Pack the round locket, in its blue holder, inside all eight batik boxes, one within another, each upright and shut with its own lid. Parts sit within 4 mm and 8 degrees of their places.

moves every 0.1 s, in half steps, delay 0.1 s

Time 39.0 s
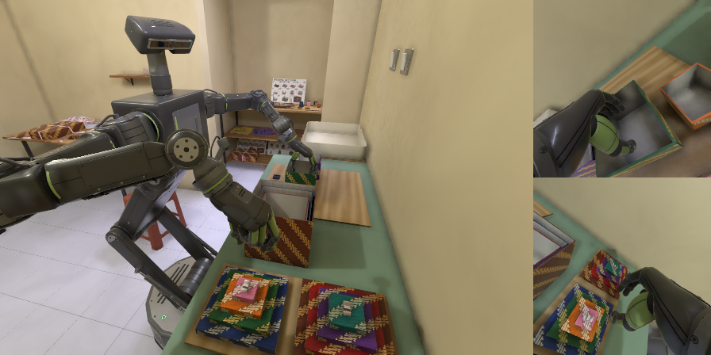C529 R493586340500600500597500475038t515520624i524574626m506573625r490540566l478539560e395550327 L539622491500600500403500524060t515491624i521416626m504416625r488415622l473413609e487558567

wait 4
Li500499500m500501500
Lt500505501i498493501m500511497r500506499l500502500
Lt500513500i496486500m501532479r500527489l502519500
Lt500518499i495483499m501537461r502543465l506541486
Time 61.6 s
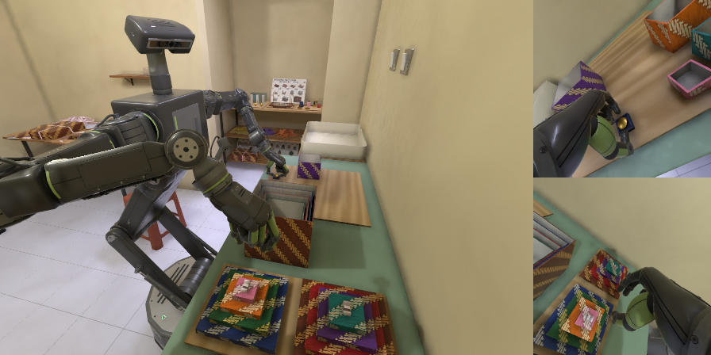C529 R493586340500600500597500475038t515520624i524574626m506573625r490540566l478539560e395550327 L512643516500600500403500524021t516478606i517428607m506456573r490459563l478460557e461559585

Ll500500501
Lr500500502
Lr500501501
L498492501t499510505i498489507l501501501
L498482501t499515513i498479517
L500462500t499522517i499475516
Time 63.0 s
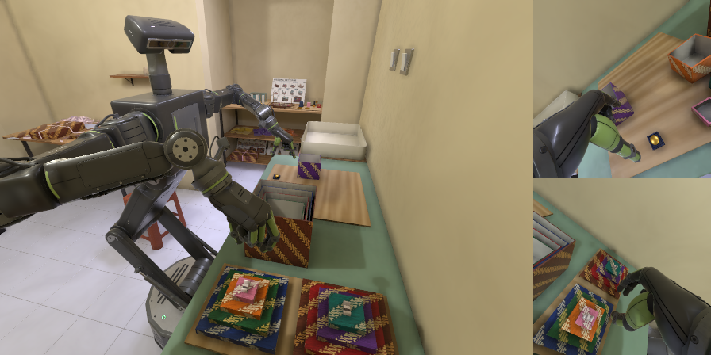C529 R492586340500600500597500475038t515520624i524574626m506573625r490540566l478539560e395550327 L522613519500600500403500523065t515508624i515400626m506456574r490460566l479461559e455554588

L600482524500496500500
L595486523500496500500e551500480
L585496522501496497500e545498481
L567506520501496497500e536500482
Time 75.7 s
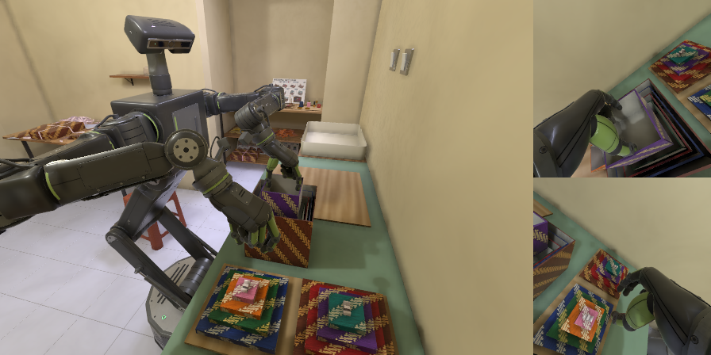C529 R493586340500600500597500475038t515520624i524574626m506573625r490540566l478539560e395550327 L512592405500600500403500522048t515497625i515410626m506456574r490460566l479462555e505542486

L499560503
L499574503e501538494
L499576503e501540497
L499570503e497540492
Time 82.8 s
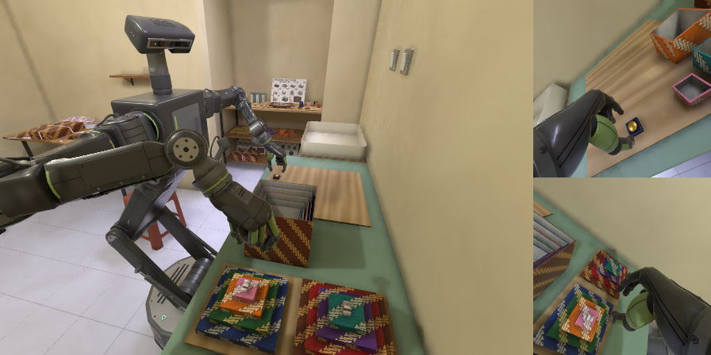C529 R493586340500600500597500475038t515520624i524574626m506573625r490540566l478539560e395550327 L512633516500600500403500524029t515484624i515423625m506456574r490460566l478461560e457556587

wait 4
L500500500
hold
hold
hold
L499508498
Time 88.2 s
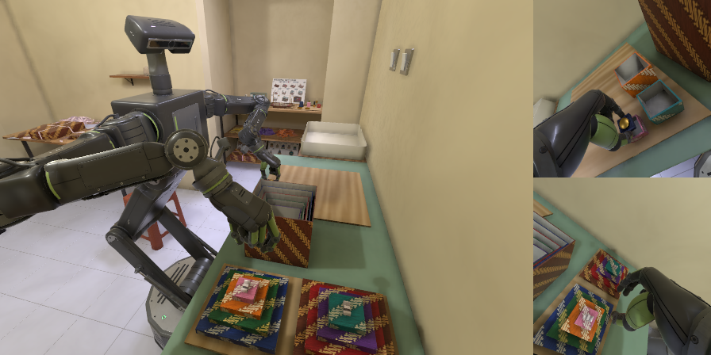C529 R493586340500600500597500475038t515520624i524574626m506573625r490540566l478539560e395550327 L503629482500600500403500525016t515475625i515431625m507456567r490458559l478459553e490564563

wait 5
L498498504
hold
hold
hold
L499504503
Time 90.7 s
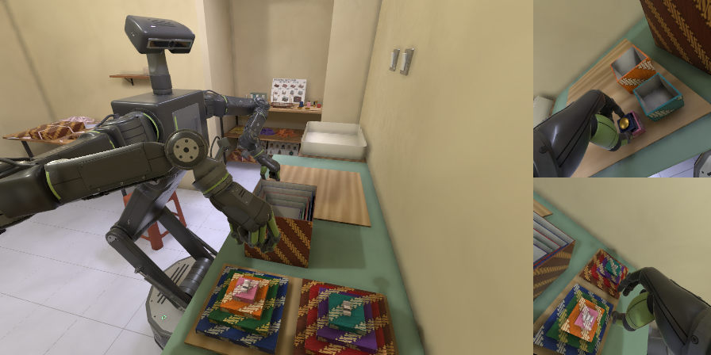C529 R493586340500600500597500475038t515520624i524574626m506573625r490540566l478539560e395550327 L503634482500600500403500524017t515475625i515431625m507456567r490458559l478459553e490567563

Lt500504500i500496500
Lt500504500i500495500
Lt500504500i500497500m500500502r500500501l500501501
Lm500500504r500500502
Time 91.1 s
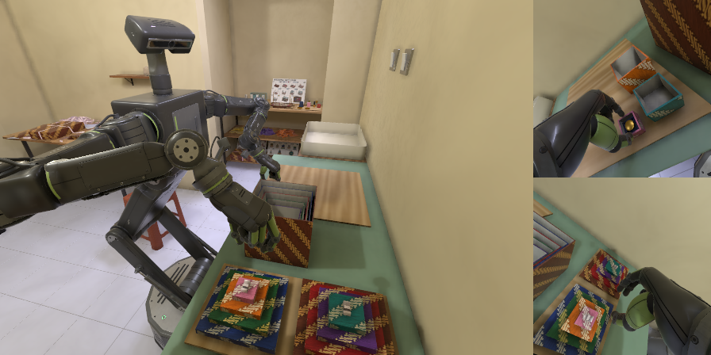C529 R493586340500600500597500475038t515520624i524574626m506573625r490540566l478539560e395550327 L503634482500600500403500524022t515479625i515427625m507456567r490458559l478459553e490567563

Lt500501500m500500506l500500503
Lr500500502
Lm500500503r500500502l500500503
Lr500500502
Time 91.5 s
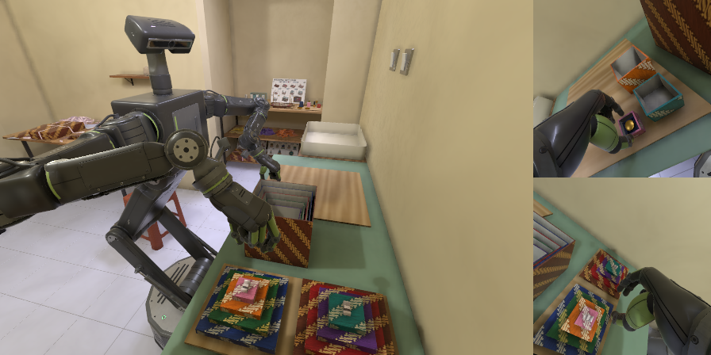C529 R493586340500600500597500475038t515520624i524574626m506573625r490540566l478539560e395550327 L503634482500600500403500524025t515481625i515426625m507456572r490459562l478459556e490567563

Lm500500501r500500502
Lr500500502l501500501
L498492501t500487500i500512500r500501503l501501502
L498482501r500501502
L501478502500504500500t500495500i500506500
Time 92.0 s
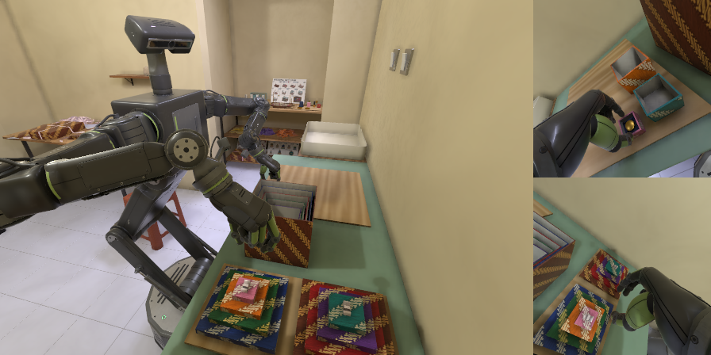C529 R493586340500600500597500475038t515520624i524574626m506573625r490540566l478539560e395550327 L503633482500600500403500524015t515475625i515432626m507456574r490459566l479461559e490566563

L500480500500512500500t501489497i502511497m500500499r500500499l500500499
L498486501499520498500t500498500i500502500m500500501r500501500l501500500e488482515
L498492501499528498500t501489497i502511497m500500499r500500499l500500499e482482521
L498496501500534500500t502481492i503519492m500500497r500500497l500500497e478484525
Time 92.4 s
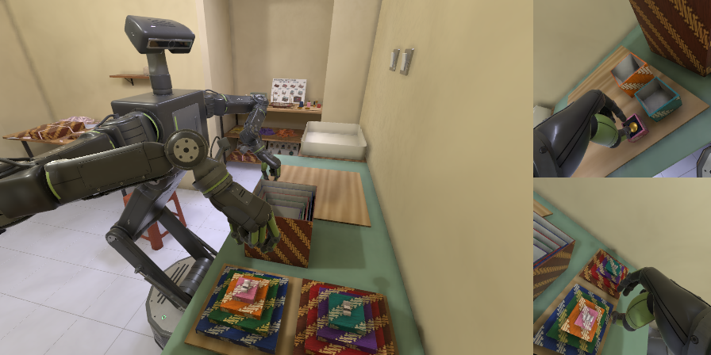C529 R493586340500600500597500475038t515520624i524574626m506573625r490540566l478539560e395550327 L504630482500600500406500535002t515466624i516440625m507457574r490460566l479461559e489563565

L499498503500536500500t499503501i499497501m500500501r500500501l500500501
L499498503500536500500t499509503l500500501
L497498502500536500500r500500502
L498498501500534500500
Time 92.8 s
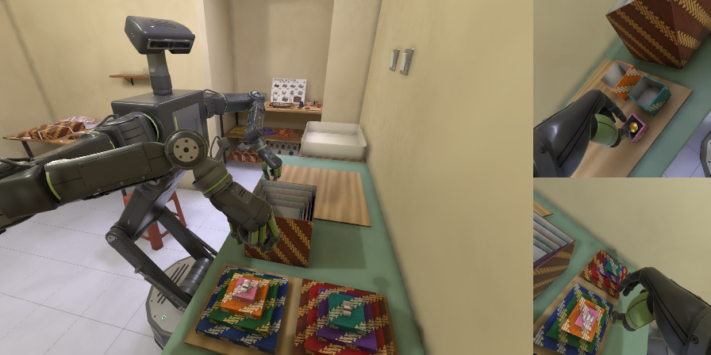C529 R493586340500600500597500475038t515520624i524574626m506573625r490540566l478539560e395550327 L504630482500600501419500559002t515466624i516440625m507457574r490460566l478461559e484560570

L498498501500534500500
L498498501500534500500e490482511
L500498500497530499500
L500496500497524499500
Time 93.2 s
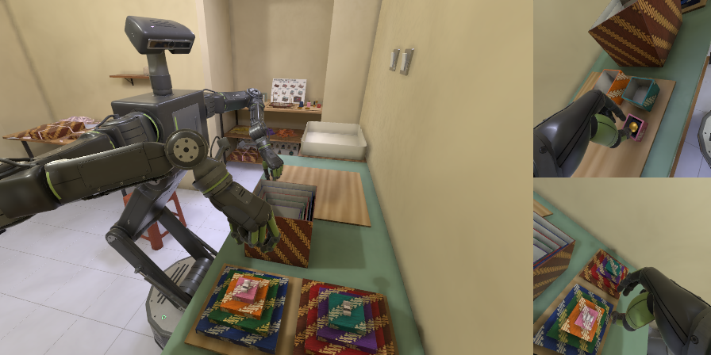C529 R493586340500600500597500475038t515520624i524574626m506573625r490540566l478539560e395550327 L504630482500600500437500578005t515468624i515439625m507456575r490460566l478461559e481557573

L498498501500518500500
L497498502500512500500
L498498501500506500500
hold
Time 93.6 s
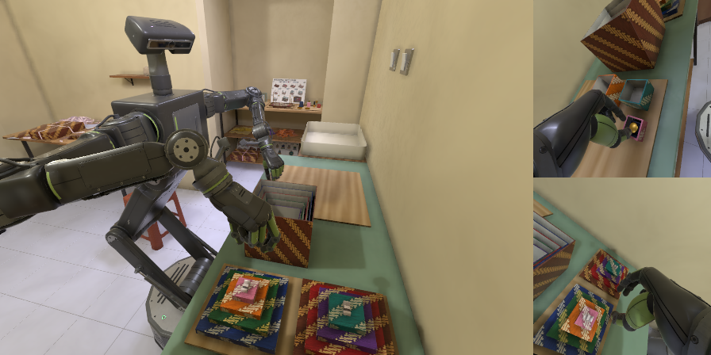C529 R493586340500600500597500475038t515520624i524574626m506573625r490540566l478539560e395550327 L503629482500600500447500585005t515468624i515439625m507456575r490460566l478461559e480555574

hold
hold
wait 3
L498508501
L497518499
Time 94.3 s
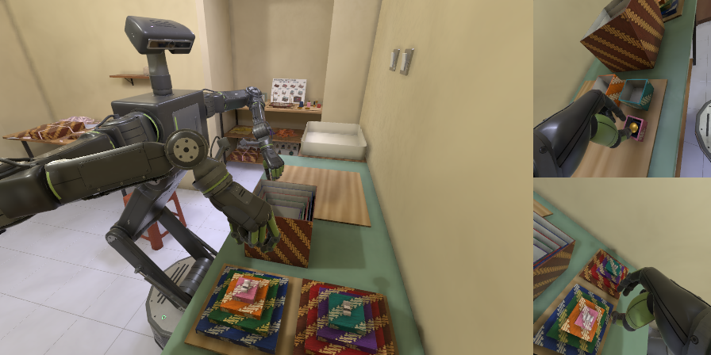C529 R493586340500600500597500475038t515520624i524574626m506573625r490540566l478539560e395550327 L504630482500600500447500585005t515468624i515439625m507456575r490460566l478461559e480555574

L499520498
L500518500
L498516501
L498516501
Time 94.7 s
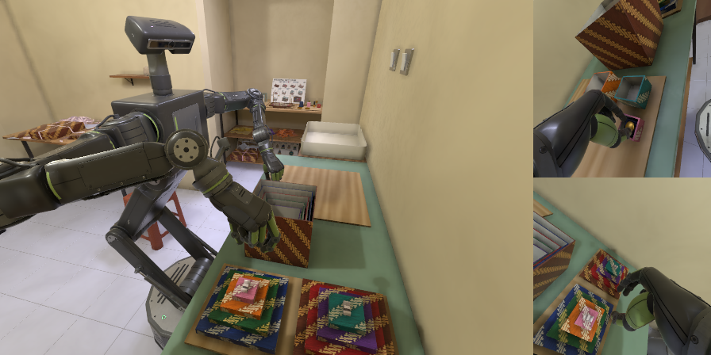C529 R493586340500600500597500475038t515520624i524574626m506573625r490540566l478539560e395550327 L504634482500600500447500585005t515468624i515439625m507456575r490460566l478461559e481557573

L499510503
L499506503
hold
hold
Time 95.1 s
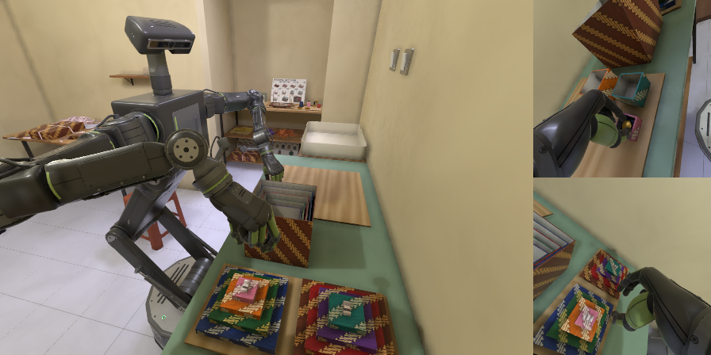C529 R493586340500600500597500475038t515520624i524574626m506573625r490540566l478539560e395550327 L504637482500600500448500585005t515468624i515439625m507456575r490460566l478461559e482559572

hold
Li500499500
Lt500501500
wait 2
Lt499503500i499496501
Lt499504500
Li499495500
Lt499505501
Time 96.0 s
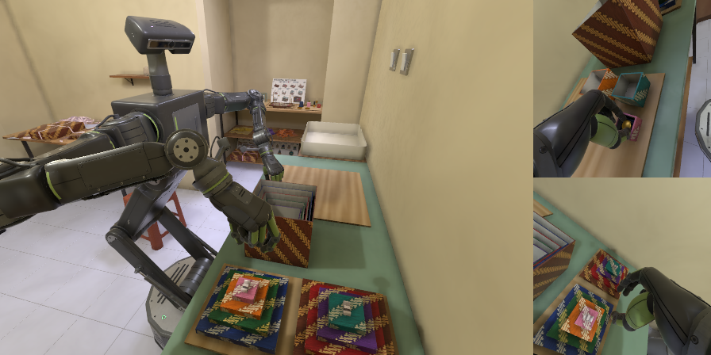C529 R493586340500600500597500475038t515520624i524574626m506573625r490540566l478539560e395550327 L504637482500600500447500585005t515468624i515438625m507456575r490460566l478461559e482559572

Li499495501
Lt500506501i499494501
hold
Lt500507501
Li499493501
Li499493502l501501495
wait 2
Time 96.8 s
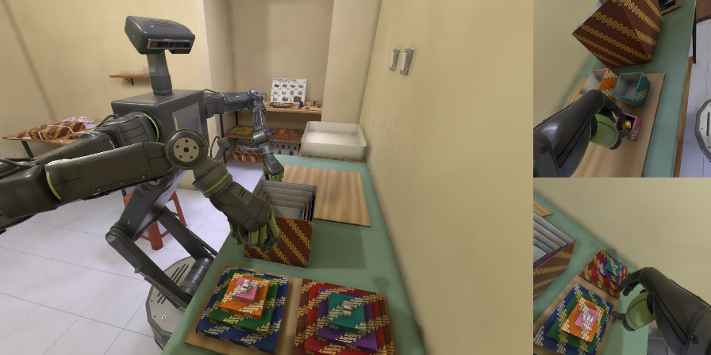C529 R493586340500600500597500475038t515520624i524574626m506573625r490540566l478539560e395550327 L504637482500600500447500585006t515468624i515438625m507456575r490460566l478461558e482559572

hold
hold
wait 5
L498492501
L498484501
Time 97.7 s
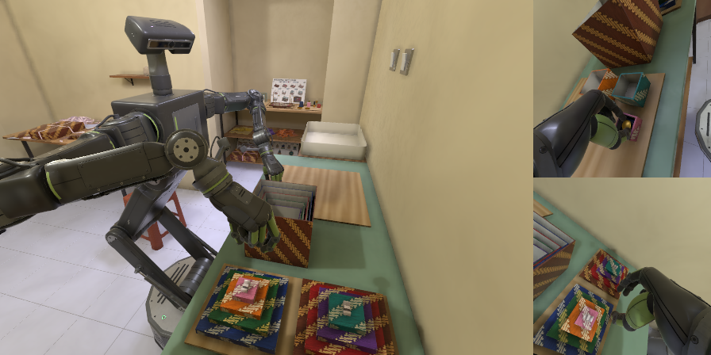C529 R493586340500600500597500475038t515520624i524574626m506573625r490540566l478539560e395550327 L503637482500600500447500585006t515468624i515438625m507456575r490460566l479462554e482559572

L498472501
L497458499
L497440492e501470502
L498428482
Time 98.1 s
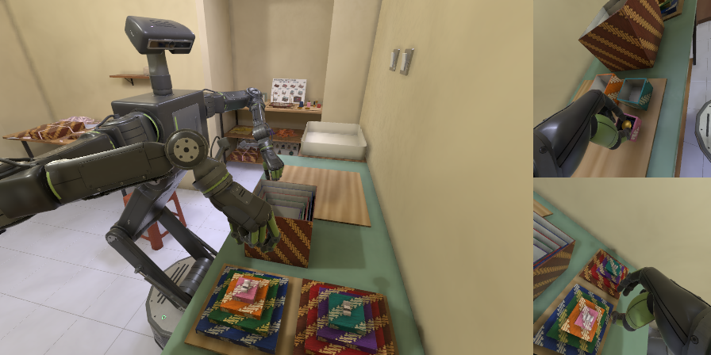C529 R493586340500600500597500475038t515520624i524574626m506573625r490540566l478539560e395550327 L503629481500600500447500585006t515468624i515438625m507456575r490460566l479462554e481556573

L495434463
L494452445
L495480435500502500500
L496502437
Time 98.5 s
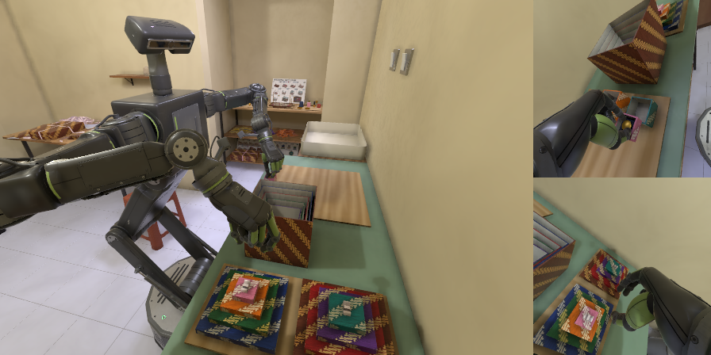C529 R493586340500600500597500475038t515520624i524574626m506573625r490540566l478539560e395550327 L503617472500600500448500585006t515468624i515438625m507456575r490460566l479462554e486550569

L496514448
L495516465
L496510482
L499504494
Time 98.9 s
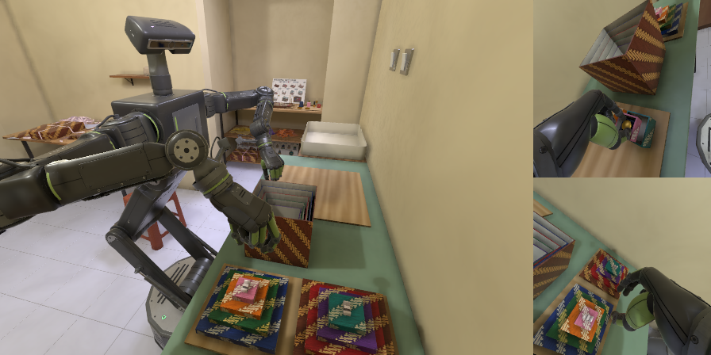C529 R493586340500600500597500475038t515520624i524574626m506573625r490540566l478539560e395550327 L502621461500600500448500586006t515468624i515438625m507456575r490460566l479462554e496552557

hold
hold
hold
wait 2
L501506502498500504500e502498499
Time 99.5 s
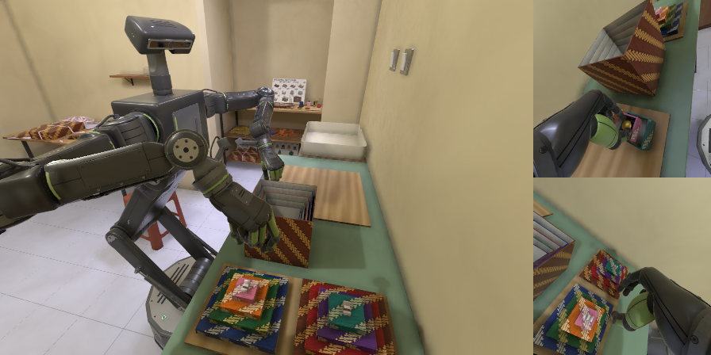C529 R493586340500600500597500475038t515520624i524574626m506573625r490540566l478539560e395550327 L502621461500600500448500586006t515468624i515438625m507456575r490460566l479462554e496553556

L503514501496500505500e499500503
L503522501
L501530502498500501500
L498538501
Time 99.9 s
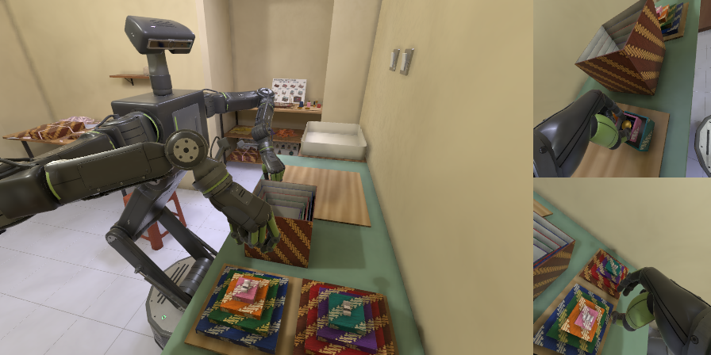C529 R493586340500600500597500475038t515520624i524574626m506573625r490540566l478539560e395550327 L503625461498600498448500586006t515468624i515438625m507456575r490460566l479462554e496554556

L498542504
L498536504
L498528501
L498518501
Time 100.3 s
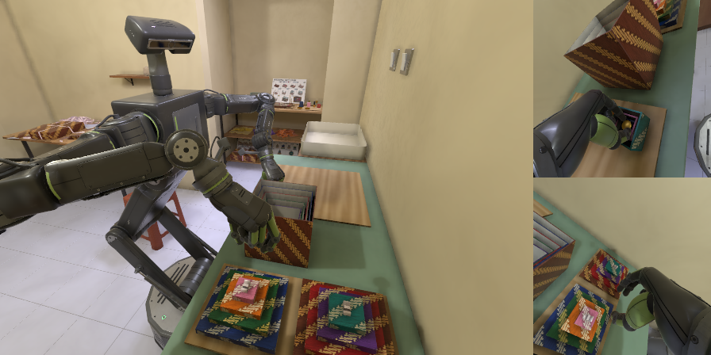C529 R493586340500600500597500475038t515520624i524574626m506573625r490540566l478539560e395550327 L503634461498600498448500586006t515468624i515438625m507456575r490460566l479462554e497560555

L498508501
hold
hold
hold
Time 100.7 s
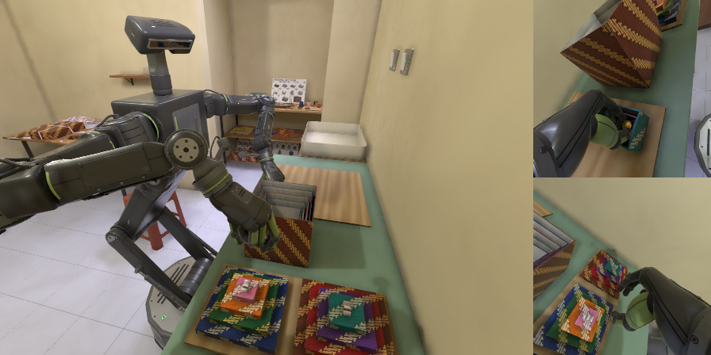C529 R493586340500600500597500475038t515520624i524574626m506573625r490540566l478539560e395550327 L503636461498600498448500586006t515468624i515438625m507456575r490460566l479462554e497562555

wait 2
Lt500497500i500505499m499500499l500499505
L499498503t501487496i502515495m500500497r500500498l500499503
Lt502477491i504524490r500500497l500498500
Lt502479492i504520491m500500497r500500497l501499497
Lt501493498i501506498m500500497r500500497
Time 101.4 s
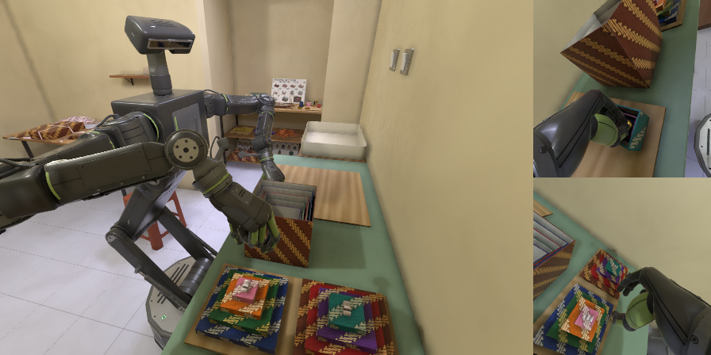C529 R493586340500600500597500475038t515520624i524574626m506573625r490540566l478539560e395550327 L503635461498600498448500586000t516459621i517449622m507456572r490460564l479460556e497562555

Lt501497500i501502500m500500497r500500497l500499498
Lt499509503i498490503m500500502r500500502l500501504
Lt499508503m500500502r500499504l500501505
Li498490503m500500502
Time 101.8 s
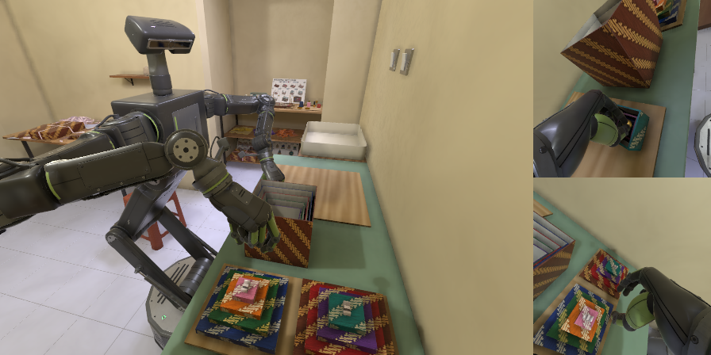C529 R493586340500600500597500475038t515520624i524574626m506573625r490540566l478539560e395550327 L503635461498600498448501586000t515463623i517446623m507456571r490460563l479461557e497561555

Li499493502m500500502r500500502
hold
Lm500500502
hold
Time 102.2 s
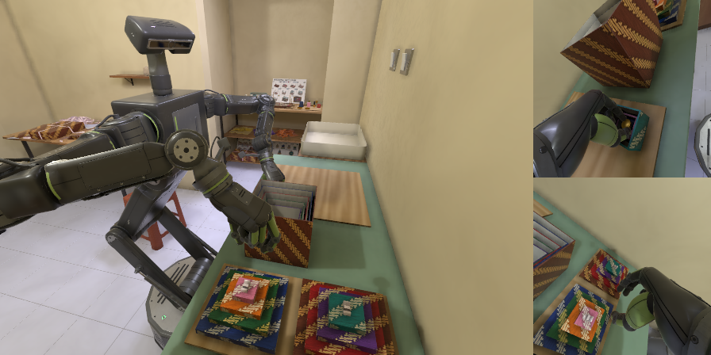C529 R493586340500600500597500475038t515520624i524574626m506573625r490540566l478539560e395550327 L503635461498600498448500586005t515467625i515438626m507456573r490460566l479461559e497562555

Li500499500
Lt501500499
Li499500500
hold
L498494501i500501500
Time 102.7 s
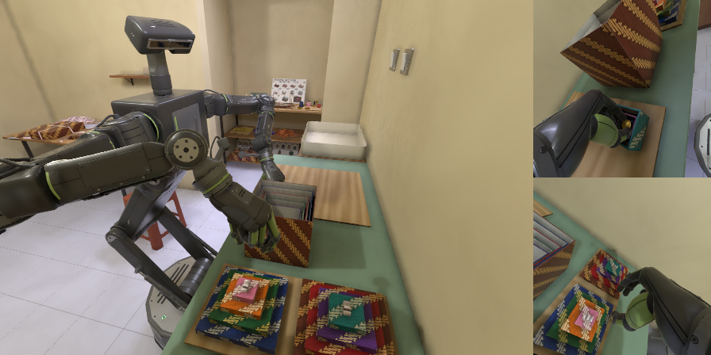C529 R493586340500600500597500475038t515520624i524574626m506573625r490540566l478539560e395550327 L503636461498600498448500586005t515467624i515438626m507456574r490460566l479461559e497562555

L498490501t499500501
L498484501
L499484503
L502486503502502496500
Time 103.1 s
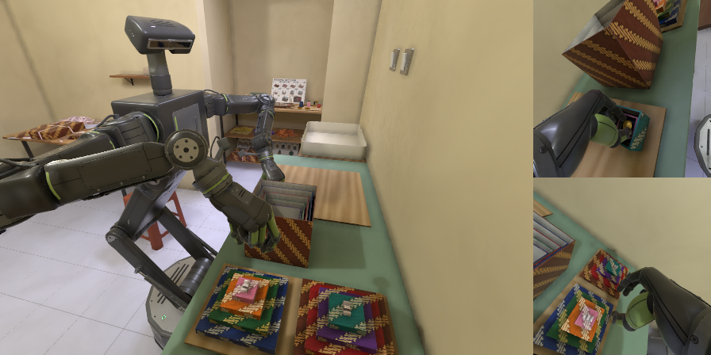C529 R493586340500600500597500475038t515520624i524574626m506573625r490540566l478539560e395550327 L503633461498600498448501586005t515467625i515439626m507456574r490460566l479461559e497560555

L502490503504504495500
hold
hold
hold
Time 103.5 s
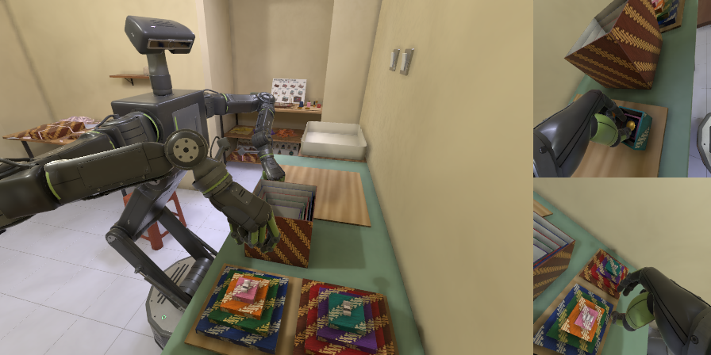C529 R493586340500600500597500475038t515520624i524574626m506573625r490540566l478539560e395550327 L503632461500600500450500586005t515467625i515439626m507456574r490460566l479461559e497559555

Lt500508500i499493500
Lt500518500i499482500
Li500484500
hold
hold
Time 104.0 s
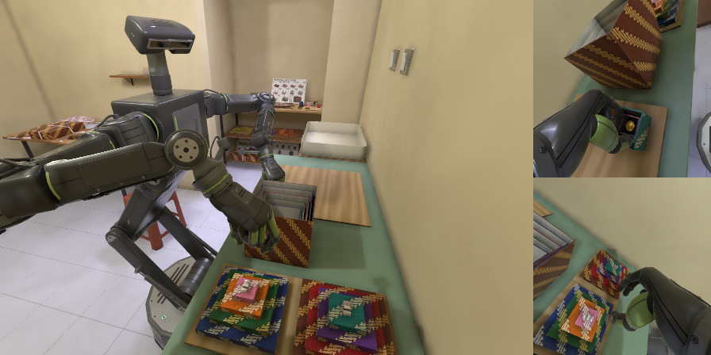C529 R493586340500600500597500475038t515520624i524574626m506573625r490540566l478539560e395550327 L503632461500600500450500586028t515483625i515423626m507456574r490460566l479461559e497559555

Lt500503500i500497500
hold
Lt500504500
Li499496500
Lt500505499
Li500495499
Lt501506500
Li500494500
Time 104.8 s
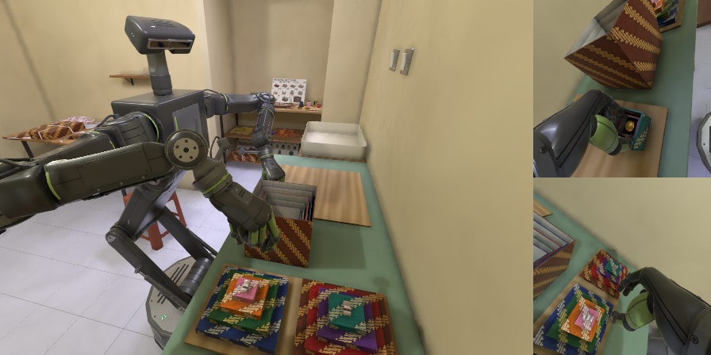C529 R493586340500600500597500475038t515520624i524574626m506573625r490540566l478539560e395550327 L503632461500600500450500586029t515483624i515424624m507456574r490460566l479461559e497559555

Lt500507500
Li499493501
Lt500507500
Lt499508501i499492501
Li499492500
Lt500509501
Li500491500l500501495
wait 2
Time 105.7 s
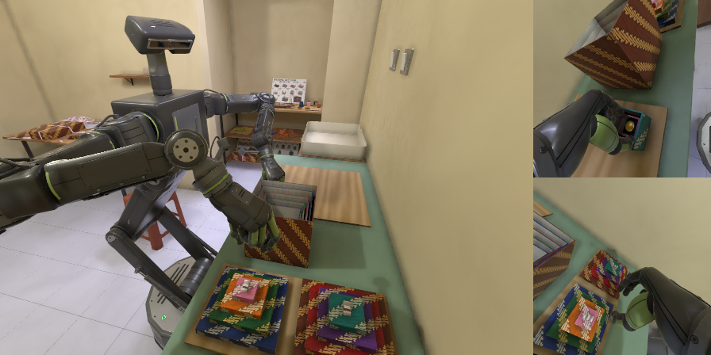C529 R493586340500600500597500475038t515520624i524574626m506573625r490540566l478539560e395550327 L503632461500600500450500586029t515484624i515423625m507456574r490460566l479461558e497559555

Li499491500
hold
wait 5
L498494501
L498486501
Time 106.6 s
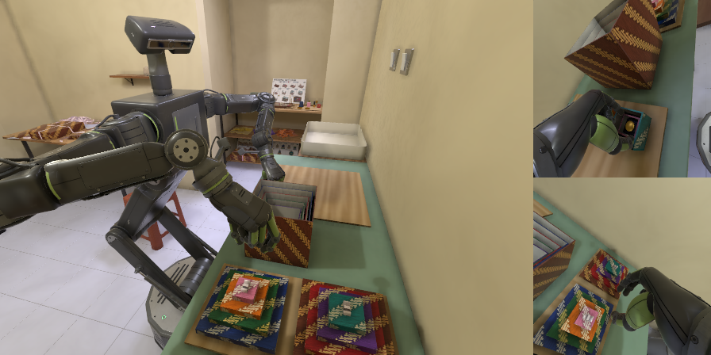C529 R493586340500600500597500475038t515520624i524574626m506573625r490540566l478539560e395550327 L503632461499600500450500586029t515484624i515423625m507456574r490460566l479462555e497559555

L499472503
L499458503e499470503
L498440501e500458504
L503428501e496452505
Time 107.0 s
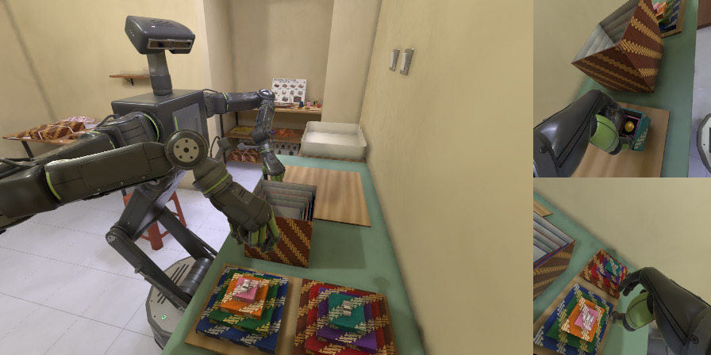C529 R493586340500600500597500475038t515520624i524574626m506573625r490540566l478539560e395550327 L503625461500600500450500586029t515484625i515423625m507456574r490460566l479462555e497555555

L521428499
L540436496
L558448492
L570462487500498500500
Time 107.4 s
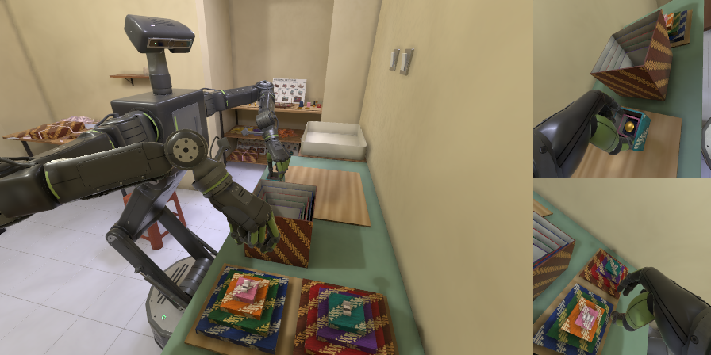C529 R493586340500600500597500475038t515520624i524574626m506573625r490540566l478539560e395550327 L510610460500600500450500586029t515484625i515423625m507456574r490460566l479462555e496546556

L570482487
L562502490
L548514494
L536514497e510502482
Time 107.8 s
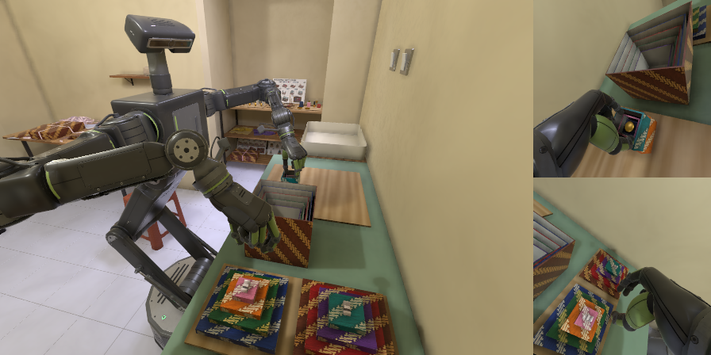C529 R493586340500600500597500475038t515520624i524574626m506573625r490540566l478539560e395550327 L524609456499600500449500586029t515484625i515423625m507456574r490460566l479462555e499543552

L521508499
L507502500
hold
hold
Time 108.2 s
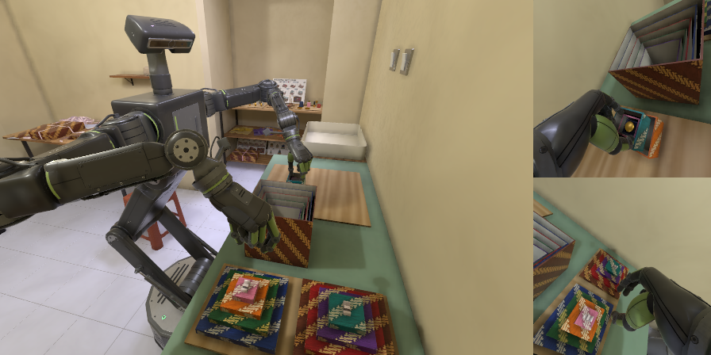C529 R493586340500600500597500475038t515520624i524574626m506573625r490540566l478539560e395550327 L528611456500600500449500586029t515484625i515423625m507456574r490460566l479462555e500544549

hold
L499498503
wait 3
L501506502500498500500
L504516502
L502530503
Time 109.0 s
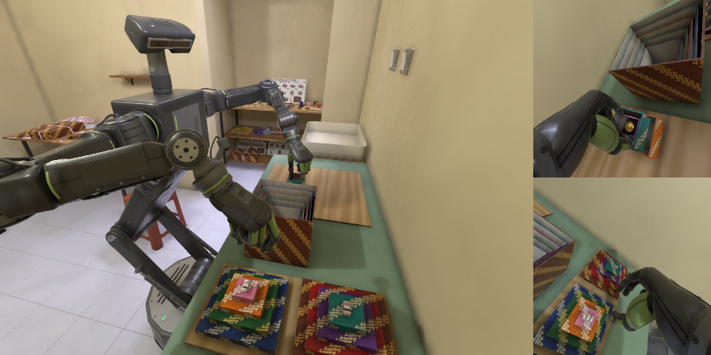C529 R493586340500600500597500475038t515520624i524574626m506573625r490540566l478539560e395550327 L529611456500600500448500586029t515484625i515423625m507456574r490460566l479462555e500544549

L499544503
L499558503
L498564501
L498556501
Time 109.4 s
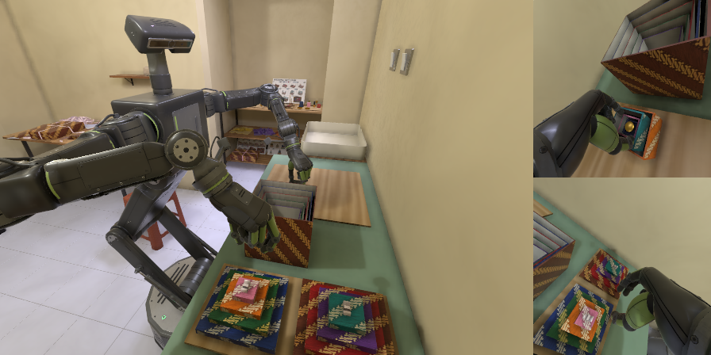C529 R493586340500600500597500475038t515520624i524574626m506573625r490540566l478539560e395550327 L529621456500600500448500586029t515484625i515423625m507456574r490460566l479462555e501549548

L499540503
L499522503e503510493
L498508501e502498496
L498502501
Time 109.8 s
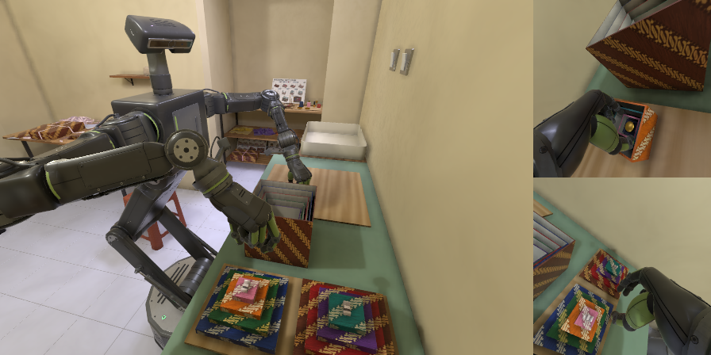C529 R493586340500600500597500475038t515520624i524574626m506573625r490540566l478539560e395550327 L529631456499600500448500586029t515484625i515423625m507456574r490460566l479462555e502555546

hold
hold
hold
hold
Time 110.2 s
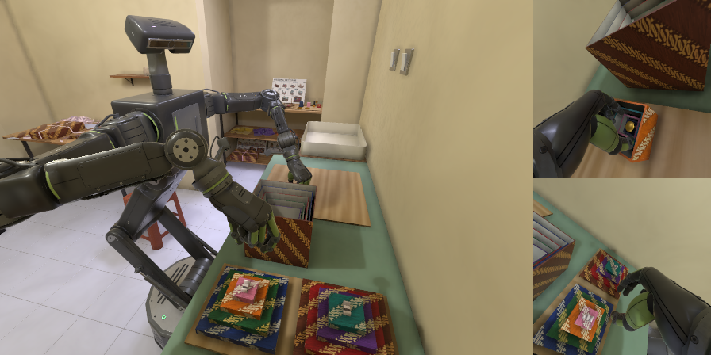C529 R493586340500600500597500475038t515520624i524574626m506573625r490540566l478539560e395550327 L529631456500600500448500586029t515484625i515423625m507456574r490460566l479462555e502554546

L497500502t500495500i500504500l500499505
hold
Lt500499500i500501500
Lt501484497i502516497m500500498r500500498l500499500
Lt502471491i504529491m500500497r500500497l501500497
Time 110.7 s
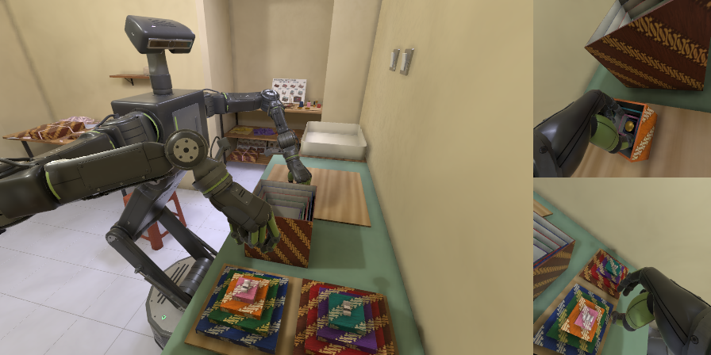C529 R493586340500600500597500475038t515520624i524574626m506573625r490540566l478539560e395550327 L529631456500600500448500586024t515481625i515426625m507456574r490460566l478461559e502554546

Lt500494499i500506499m499500500r500500499l501500500
Lt499512503i498486503r500500502
Lm500500502r500500502l500500502
Li499491502
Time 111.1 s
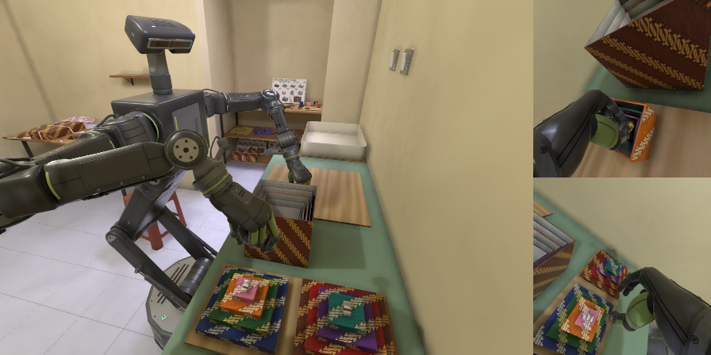C529 R493586340500600500597500475038t515520624i524574626m506573625r490540566l478539560e395550327 L529631456500600500448500586007t516469623i516437624m506456573r490460565l479461559e502554546

hold
hold
L499494503
L499490503
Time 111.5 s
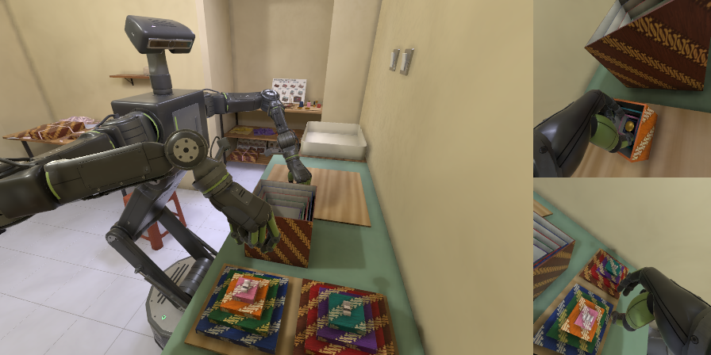C529 R493586340500600500597500475038t515520624i524574626m506573625r490540566l478539560e395550327 L529631456500600500448500586021t515479625i515428626m506456574r490460566l479461559e502554546

L498484501
L498482501
L501484502
L502488503
